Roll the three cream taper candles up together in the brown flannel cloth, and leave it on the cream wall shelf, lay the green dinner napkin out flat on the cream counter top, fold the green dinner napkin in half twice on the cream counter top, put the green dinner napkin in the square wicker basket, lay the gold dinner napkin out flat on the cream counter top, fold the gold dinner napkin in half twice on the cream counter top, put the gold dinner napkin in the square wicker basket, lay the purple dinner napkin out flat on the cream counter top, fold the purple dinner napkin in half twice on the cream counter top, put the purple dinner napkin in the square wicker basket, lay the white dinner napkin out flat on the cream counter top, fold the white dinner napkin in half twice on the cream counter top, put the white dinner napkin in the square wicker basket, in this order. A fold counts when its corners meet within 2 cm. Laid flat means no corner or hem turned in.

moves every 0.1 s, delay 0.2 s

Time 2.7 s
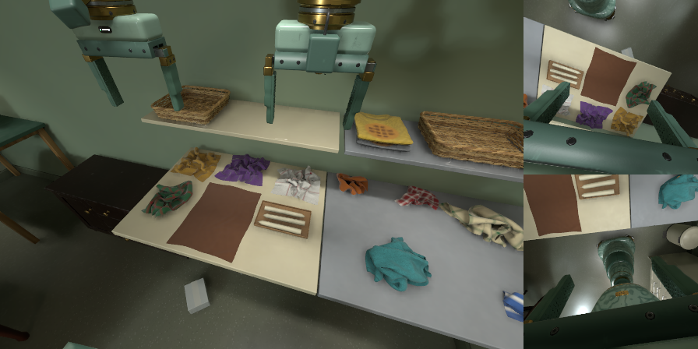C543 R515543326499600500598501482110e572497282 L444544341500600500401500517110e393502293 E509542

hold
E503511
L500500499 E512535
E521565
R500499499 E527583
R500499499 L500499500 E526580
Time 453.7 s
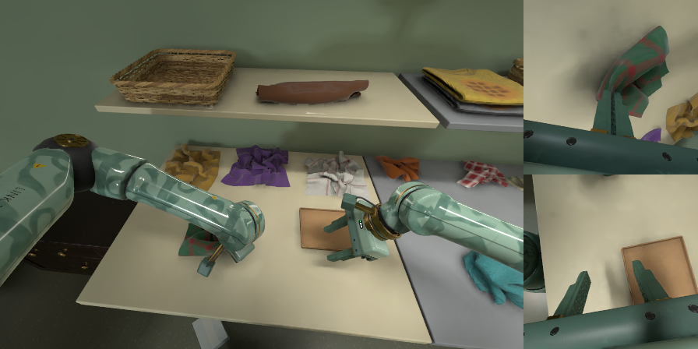C546 R538624308451586512510492599060e620574255 L471638314473592529437461567002e420559312 E506546

L511512489501499501500
L510511489502500501500
L510510489502500501500e516512498
L509510489501500501500
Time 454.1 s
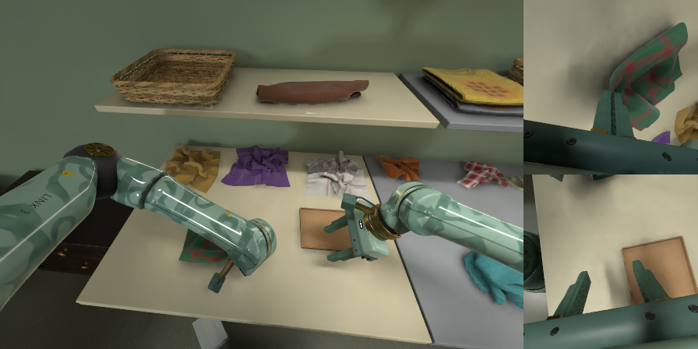C546 R538624308451586512510492599060e620574255 L475643310471591531438458566002e427564312 E506546

L508509491501500501500
L506506494501500501500
L504503495501500501500
L502501497
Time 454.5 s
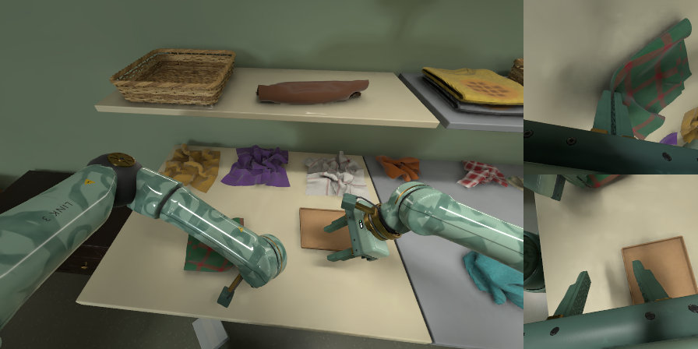C546 R538624308451586512510492599060e620574255 L479647306470590532439456565002e433568311 E506546

hold
L500500500
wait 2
R499499500 L499497500499501500500
R498498500500500501497 L498494501498502499500
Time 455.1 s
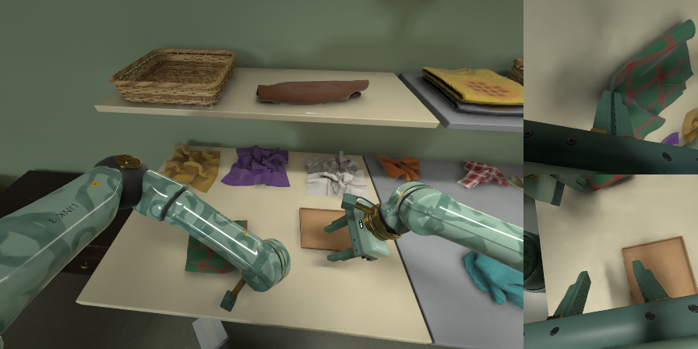C546 R538624308451586513510492599060e620574255 L480648305469589533439455565003e436569311 E506546

R496497500500500502500 L497490503498503498500
R496496501 L495486504498503497500
R495494501499500502500 L493482506497503497500
R493493501499500502497 L493479507496503497500
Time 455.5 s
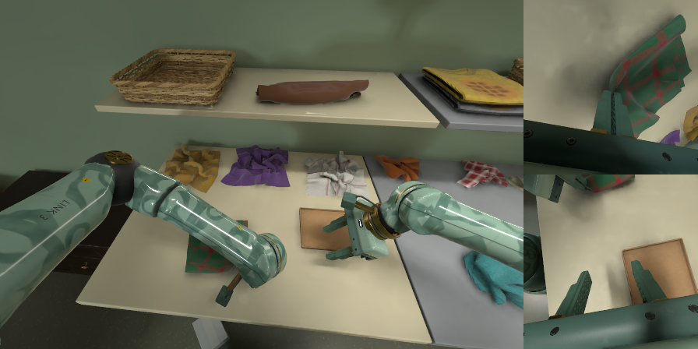C546 R537623308450585512511492599057e620574255 L479645306472591532440458568002e433567312 E506546

R492492502499500502500 L492476506496504498500
R492491502500500502500 L492475507496504498500
R491491502500500502500 L491474507496504497500
R490490502499500502497 L491474506496504497500
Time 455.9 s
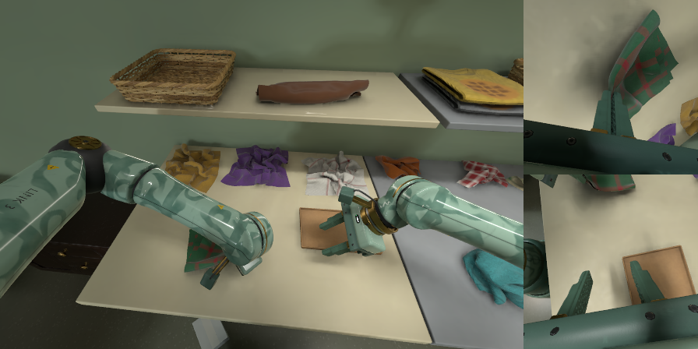C546 R534620309447584511511493599054e619574257 L476635309478594528443465574002e424561313 E506546

R489489503499500503500 L492475506496504497500
R489489503499500503500 L493476505496504497500
R489489503499500503500 L492476505497507498500
R489488503500500502497 L492476505498510499500e481489494
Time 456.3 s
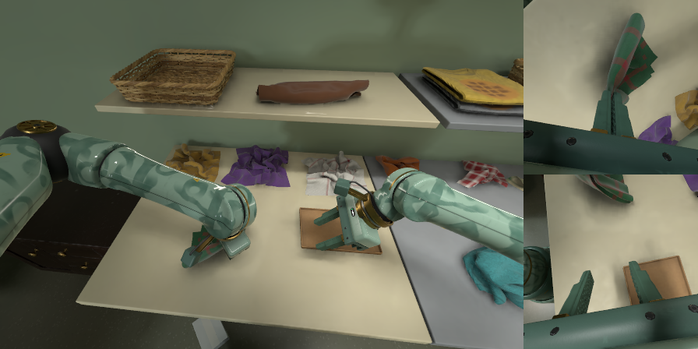C546 R530616311444582511511495599051e617574260 L472624312484596523445472579002e414553312 E506546

R489488503500500502500 L492474504498512500500e482489494
R489488502499500503500 L491472505498513500500
R489488503499500503500 L491471505498514500500
R489489503499499502500 L491470505497515500500
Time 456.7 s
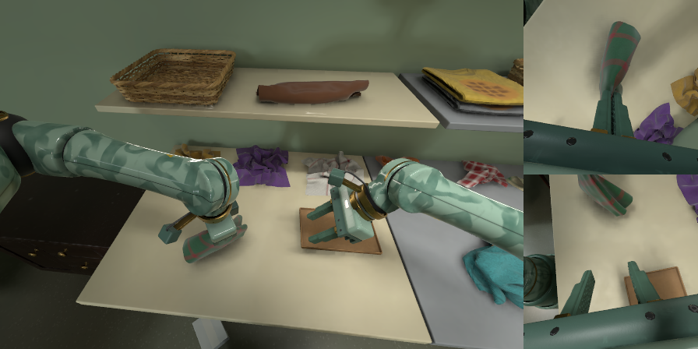C546 R525611312441580510511496599048e615573264 L469613314489597521458476588003e405548310 E506546

R489489502499499502500 L490470504497515500500
R490489502500500503496 L490470504498515500500
R491490502500500503500 L491471504498515500500
R491491502499500502500 L492473503498515500500
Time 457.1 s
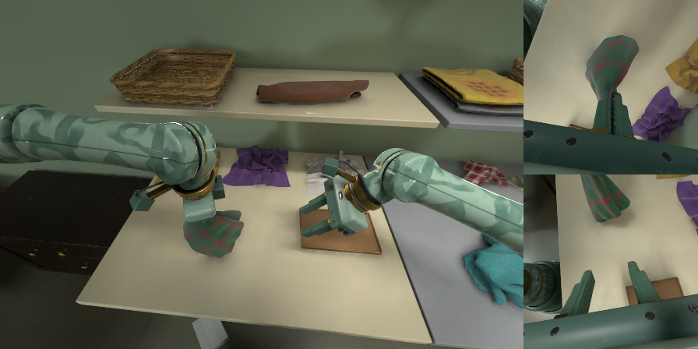C546 R520606314438578508510498599047e613573267 L465600316495598519479480596002e397541306 E506546

R492492502499500502500 L493475503498514500500
R493493502499500502497 L493477503498513500500
R495494501500500502500 L494480502498513500500
R496495500500500502500 L496484501498512500500
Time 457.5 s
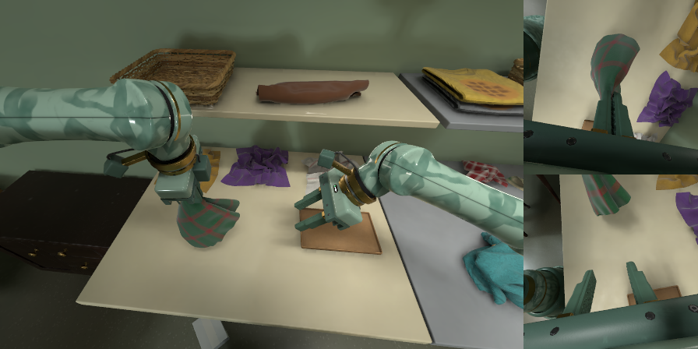C546 R517602315436576508511499599041e611572270 L462589318499599517500483599002e391536302 E506546

R497496500 L497489501498510500500
R498498500499500501500 L498492501499508500500
R499499500
L500499500500501500500
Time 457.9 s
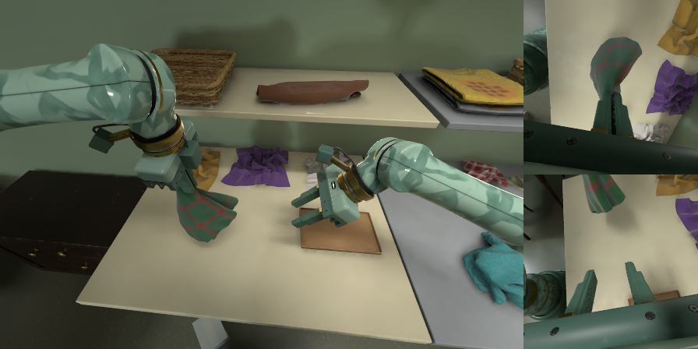C546 R515600315434575507511500599041e610572271 L460583318502599514516486598002e388534299 E506546

hold
hold
hold
hold
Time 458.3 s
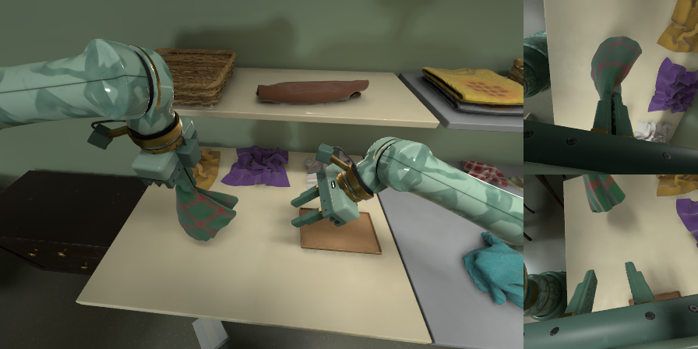C546 R515600315434574507511500599041e610572271 L460582319503599514518486597002e388534299 E506546

L500499499500501500500
hold
hold
hold
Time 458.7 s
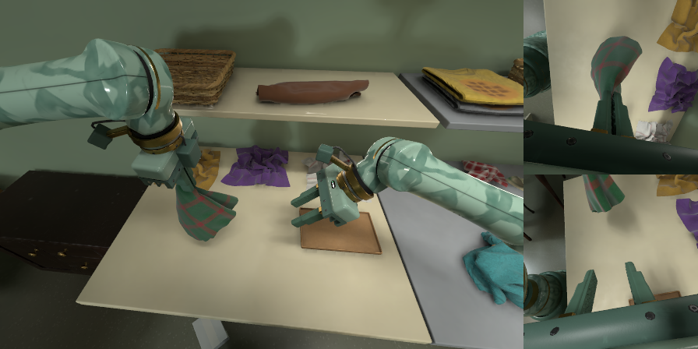C546 R515600315434574507511500599041e610572271 L460582318503599514519486597002e388534299 E506546

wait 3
R498499499500499500500 L500500500500502500500
R497499499500498501497 L500500500500505500500
R495499500500497501500 L500500501500507500500
R494499500500497500500 L500500501500508500500
R492498500500496500500 L500500502500509500500
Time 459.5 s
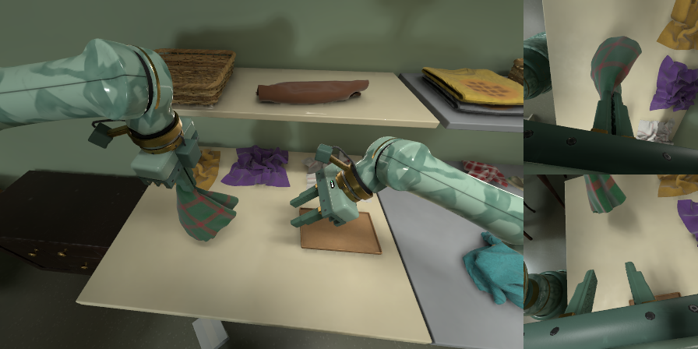C546 R514600315433574506509500600041e609573272 L460582319503599514523486596002e387535299 E506546

R490498500500496501500 L500499502500509500500
R489498500500496501500 L501499503500510500500
R488498500501496501500 L501500503500510500500
R486497501501495501500 L500500503501511500500
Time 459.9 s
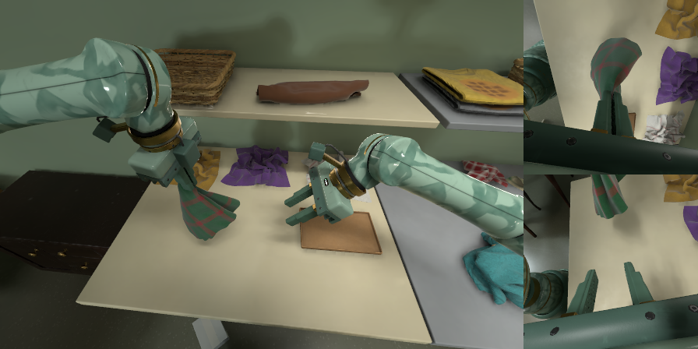C546 R511600315432574502504501600038e606573274 L460582319505599513535486593002e387536299 E506546

R486497501500495500500 L500499503501512500500
R485497500500495500500 L500499504500512500500
R485497501500495501500 L500499504500512500500
R485497501500495501500 L501500504500511500500
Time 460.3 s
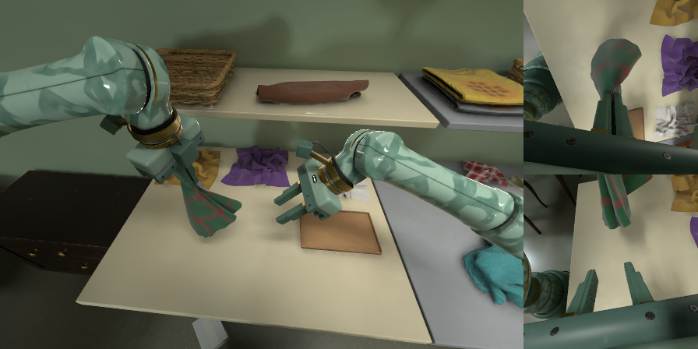C546 R505599316432573497496500600038e602573279 L460582321507599512550486586002e387538299 E506546

R485497500500496501500 L500500504500511500500
R485497500500496501500 L500499504500512500500
R486498501500495501500 L500499503501512500500
R487498501500495501500 L501500503501511500500
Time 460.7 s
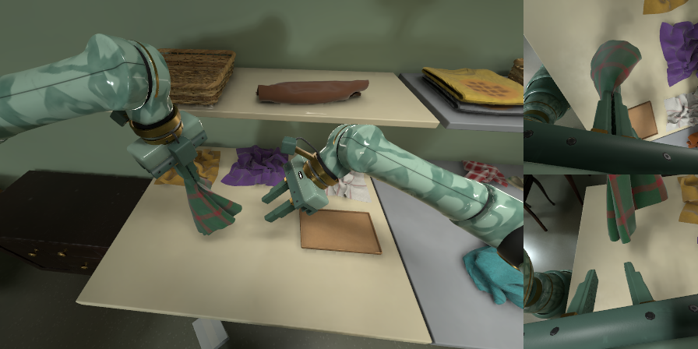C546 R499598316431572492489500599038e596573283 L460582323509599511564486576002e387540299 E506546

R487497500500496500497 L501500503500511500500
R488497500500496500500 L501499502500510500500
R490498500500496501500 L500499502500509500500e502507501
R492498500500496501500 L500500502500509500500
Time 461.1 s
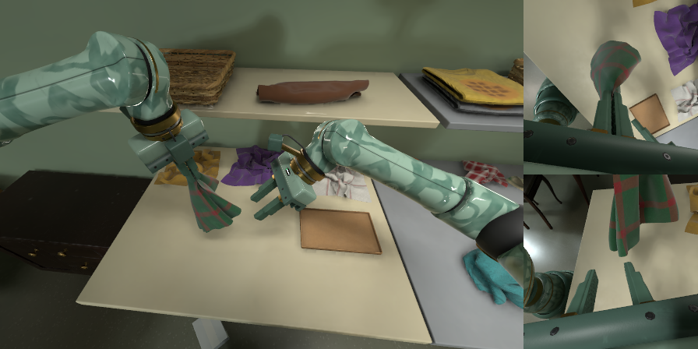C546 R493597317431572487482500598036e590573287 L460582325511599509576486564002e387542299 E506546

R494498500500497501500 L500500501500509500500
R495499499500497501500 L500499501501507500500
R497499500 L500499500500506500500
R499499500500499500500
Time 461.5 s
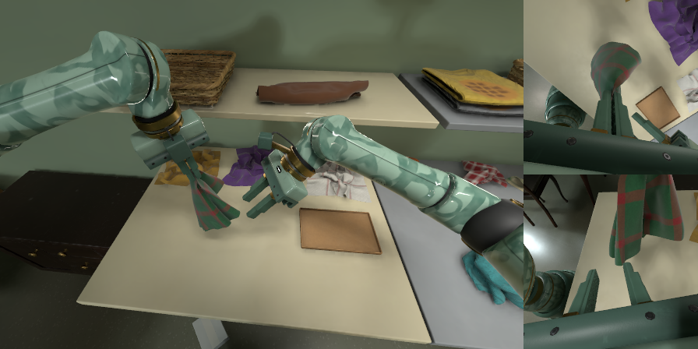C546 R489597317431571483476500597035e586573289 L460583326512599507584486553002e388545300 E506546

hold
hold
hold
hold
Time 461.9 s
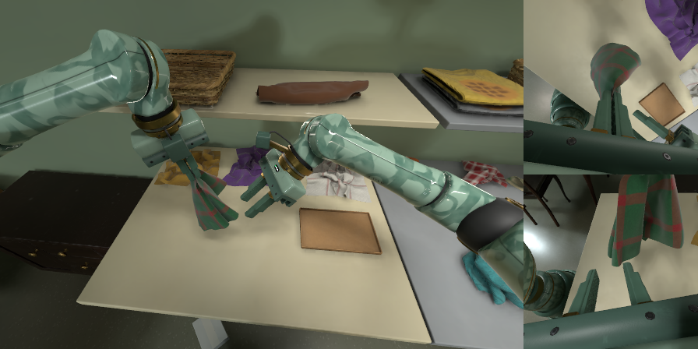C546 R488596318431570482474500597035e585573289 L460582326512599507586486548002e388546300 E506546

hold
hold
hold
R496502499
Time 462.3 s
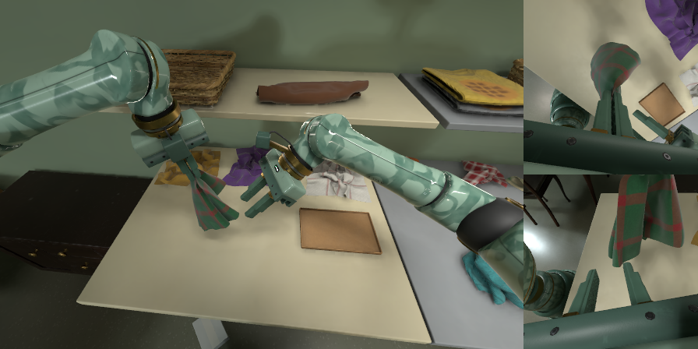C546 R488596318431570482474500597035e585573289 L460582326512599507586486548002e388546300 E506546

R493506498
R488510498 L500500500
R485513498
R484514498
R485513498501500500500
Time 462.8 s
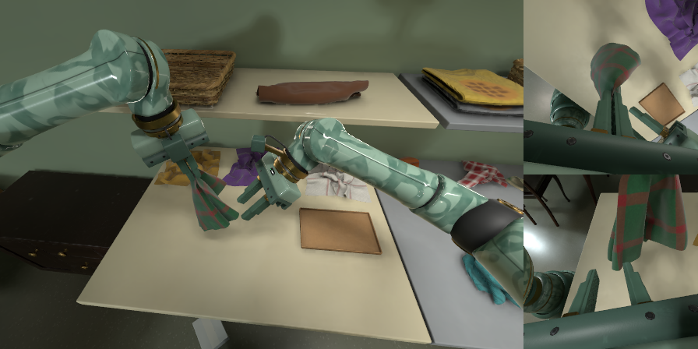C546 R485599317432570482474500597035e582575290 L460582326512599507586486548002e388546300 E506546

R487510498
R491507498
R496504499
hold
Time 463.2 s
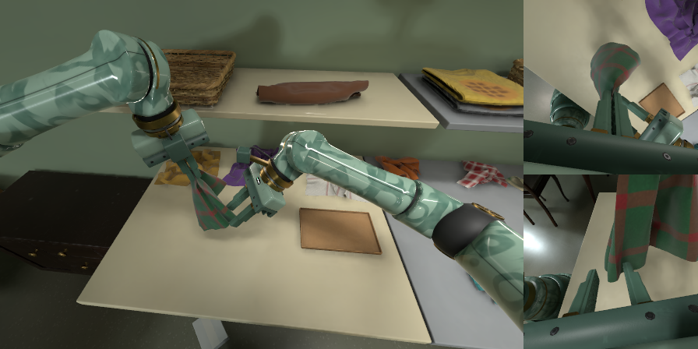C546 R479605317432571482474500597035e577578290 L460583326512599507586486548002e388546300 E506546

hold
R500499499500500500488
hold
hold
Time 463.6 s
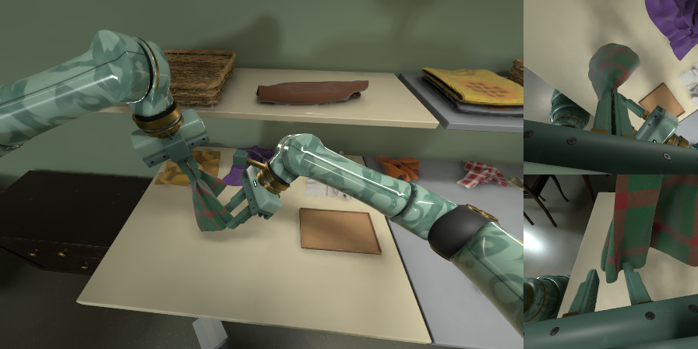C546 R478606317432571482474500597035e576579290 L460582326512599507586486548002e388546300 E506546

hold
R500500500500500500490
R500500500500500500490
R500499500500500500497
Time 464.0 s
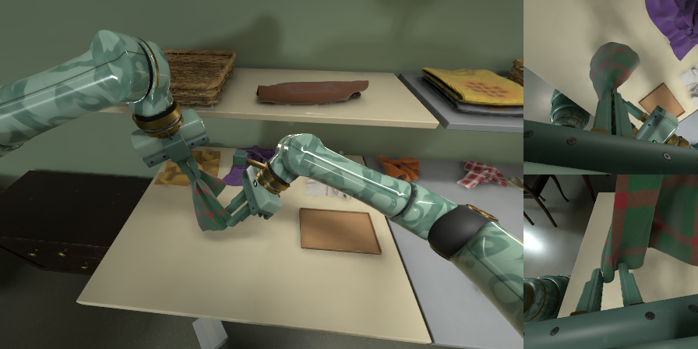C546 R478606316432571482474500597023e576579290 L460583326512599507586486548002e388546300 E506546

R500499499
hold
hold
R500500500500500500494
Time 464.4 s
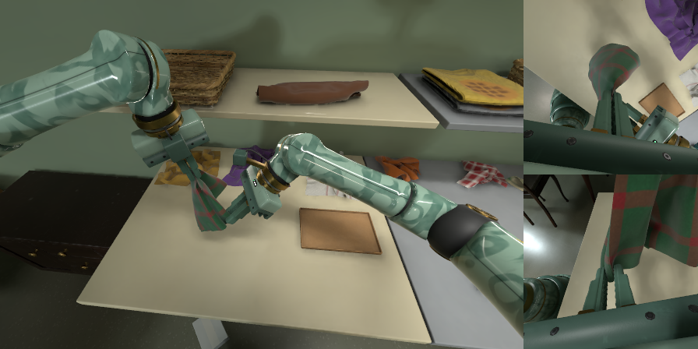C546 R477606317432571482474500597011e576579290 L460583326512599507586486548002e388546300 E506546

R500500500500500500494
hold
hold
hold
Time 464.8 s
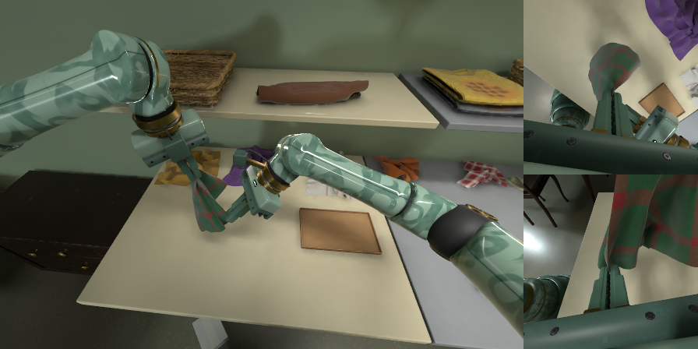C546 R477606317432571482474500597002e576579290 L460583326512599507586486548002e388546300 E506546

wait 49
L500499499500500500518
hold
hold
hold
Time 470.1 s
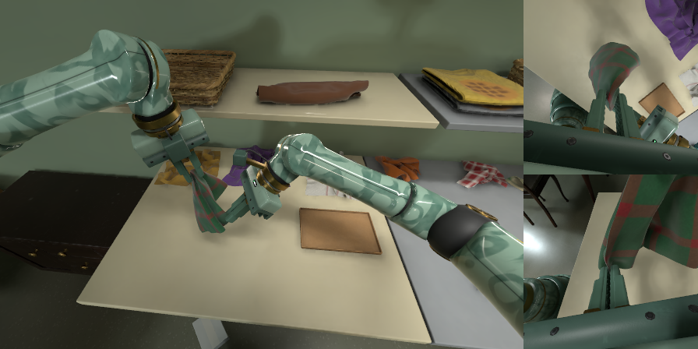C546 R477606317432571482474500597002e576579290 L460582326512599507586486548020e388546300 E506546

L500500500500500500520
hold
hold
hold
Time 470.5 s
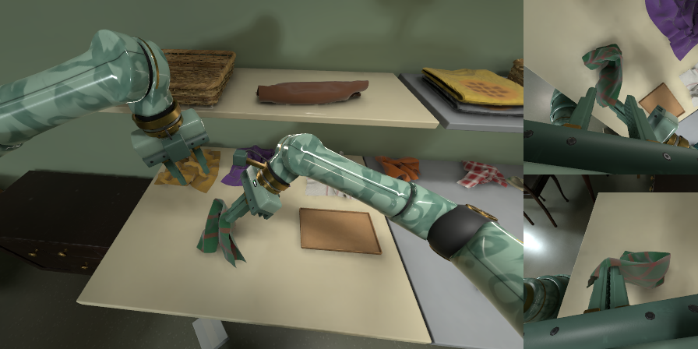C546 R477606317432571482474500597002e576579290 L460582326512599507586486548040e388546300 E506546

L499498499
L496495499
R500498499500500499500 L492491498
R500497500501501498500 L488487498
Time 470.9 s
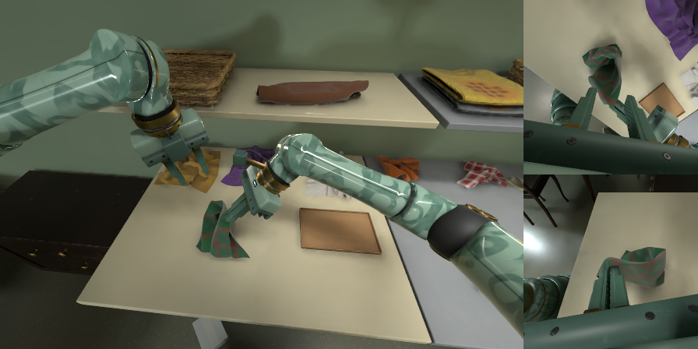C546 R477606317432571482474500597002e576579290 L460582326512599506586486548040e388545300 E506546

R500495500502502497500 L485484498
R499493500502503497500 L482483498
R498490500503503496500 L481486498
R498487500503503495500 L482490498
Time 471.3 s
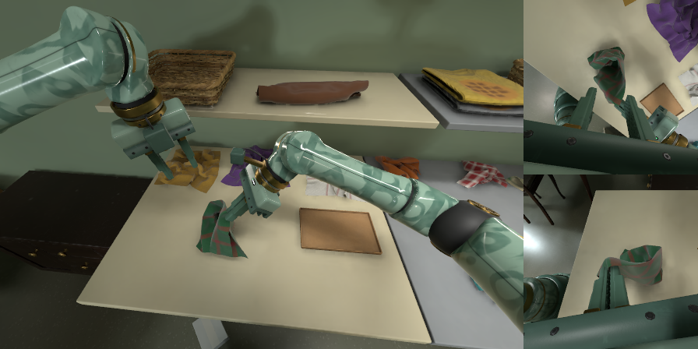C546 R477604317434573484476499597002e576577291 L454576325513599507586486548040e384542297 E506546

R498486500502503495500 L483494497500499500500
R498486500503503495500 L483497497499496498500
R498485501503503495500 L483500497497493496500
R497485501503503496500 L482502496496491494500
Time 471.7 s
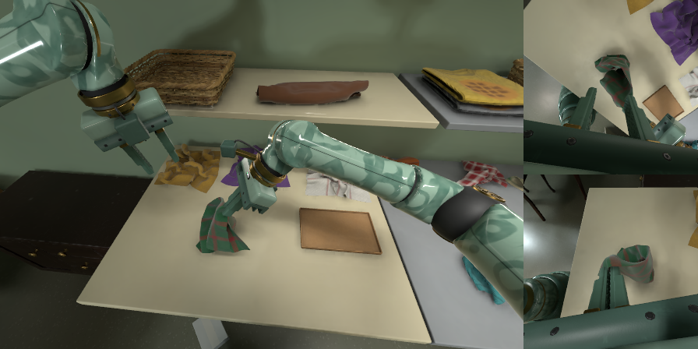C546 R477599317438578490481497598002e575571294 L447573325513599507586485549040e379540292 E506546

R497485501502503496500 L481503496496490493500
R497485500502504496500 L480504496496489493500
R497484501503504496500 L479505496496488493500
R497483501503504496500 L479505496496488492500
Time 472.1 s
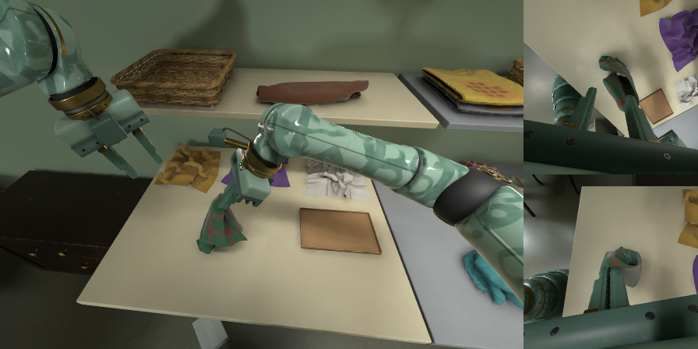C546 R475593318443582496485495599002e573564297 L439574323522598504576481562040e372542283 E506546

R496482501502504496500 L479505496495487491500
R495481502502504496500 L480505496495487491500
R495480502503504496500 L480506496495487492500
R496479502503505496500 L481506496495487492500
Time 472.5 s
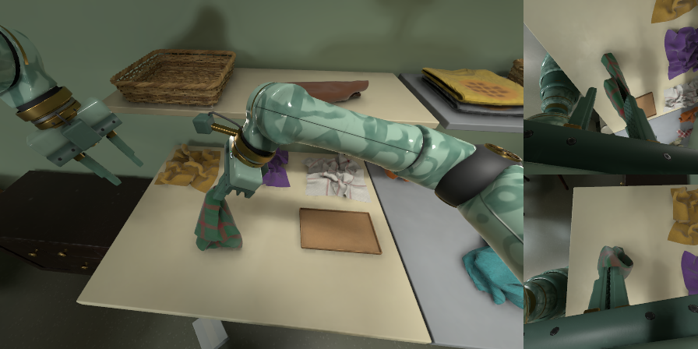C546 R474585318448585502491492599002e571556299 L430576322533594502560477577040e365543272 E506546

R496478502503505496500 L482505496495486491500
R495478503503504497500 L482505496495486491500
R495479502503504497500 L484505497495487492500
R495480502502505496500 L486504498495488492500
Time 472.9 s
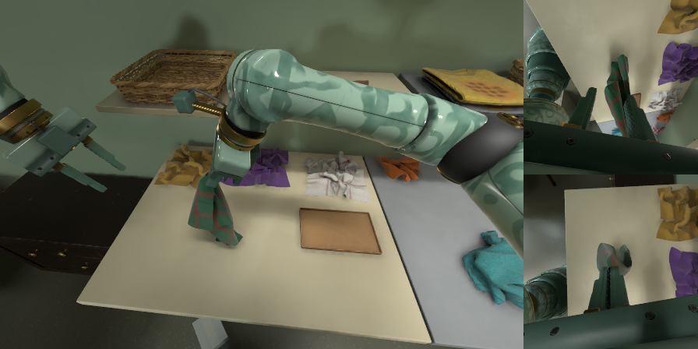C546 R472576319454588510498488599002e566545301 L421579320544590503540477589040e360543260 E506546

R495481502502505496500 L488503498496489493500
R496482502503504497500 L490503498496490493500
R497483502503503497500e490486499 L493502499497491494500
R497485502502503497500 L496501499497492495500
